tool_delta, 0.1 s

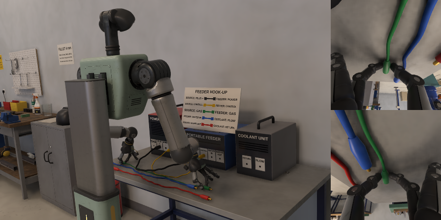R 156 661 1575, 30 91 -30, 71 0 71, 14, tips 0 -18 145, 23 98 134, 0 13 147, -23 101 130. L -326 661 2069, -33 90 28, -67 -1 -74, 14, tips 0 19 146, 23 -98 133, 0 -13 147, -23 -102 129. Base. Camera 680, -1 16 99, 100 7 0

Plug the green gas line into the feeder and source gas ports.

R501501502499500500486t500524488i500499501m500467480r500495504 L502499502501500500486t500476488i500501501m500533479r500506505 B500500500
